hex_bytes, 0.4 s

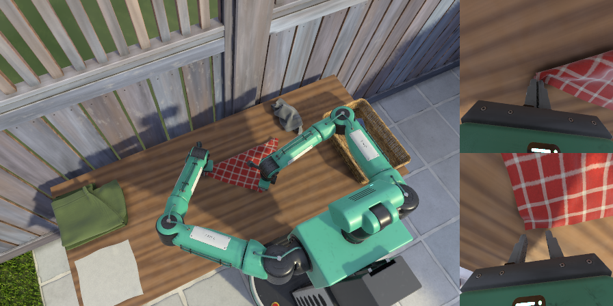R 178 1472 534, 0 100 -1, 35 1 94, 36. L -126 1500 603, 0 100 0, 100 0 -7, 2. Base. Camera 2326, 1 90 43, 100 -1 0

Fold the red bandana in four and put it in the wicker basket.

81A7CC95780A7EC879AC2800800800800800800FAF800800800
